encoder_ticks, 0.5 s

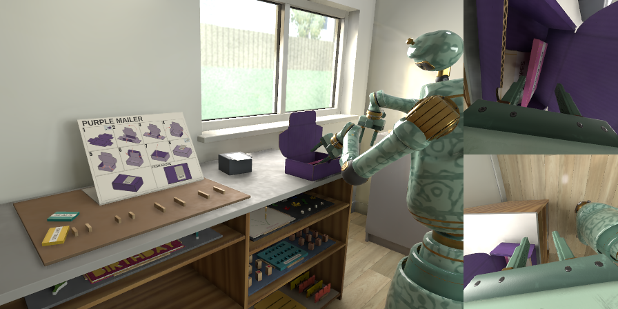R joints 73 75 -54 133 120 -117 5, 411 -317 143, 17 0 -99, -99 0 -17, 47. L joints 54 -10 -59 88 25 -104 -5, 571 -115 84, 75 -13 -64, 64 -11 76, 60. Torso joints 243. Base. Camera -17 1275 440, 61 -76 -23, -78 -62 1
2874,2897,1428,3567,3415,721,2099,47,2659,1935,1371,3048,2329,866,1992,60,243,0,0,2048

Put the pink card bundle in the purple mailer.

2873,2897,1428,3567,3414,721,2099,47,2693,1877,1456,2915,2493,793,1950,60,244,0,0,2048
